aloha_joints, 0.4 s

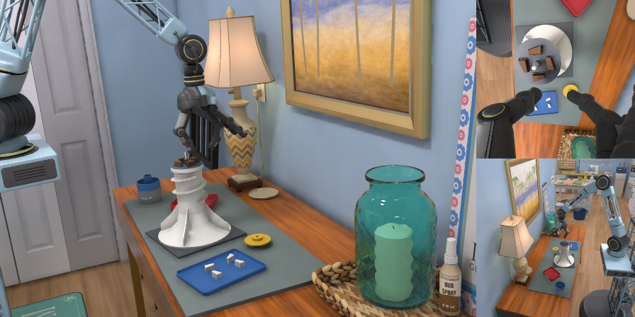R joints 45 21 23 117 -14 43 -11, 564 -268 1072, 1 -1 -100, 100 -5 1, 43, tips 0 -36 176, 30 124 157, 0 30 178, -30 125 157. Torso joints 562. Camera -22 -1596 1414, 45 85 -26, 87 -49 -8
[0.787, 0.366, 0.406, 2.048, -0.243, 0.749, -0.183, 0.28, 0.000, -0.036, 0.176, 0.030, 0.124, 0.157, 0.000, 0.030, 0.178, -0.030, 0.125, 0.157, 0.562]

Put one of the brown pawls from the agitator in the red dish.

[0.769, 0.277, 0.461, 2.180, -0.211, 0.720, -0.231, 0.23, 0.000, -0.033, 0.175, 0.030, 0.124, 0.157, 0.000, 0.025, 0.177, -0.030, 0.124, 0.157, 0.562]
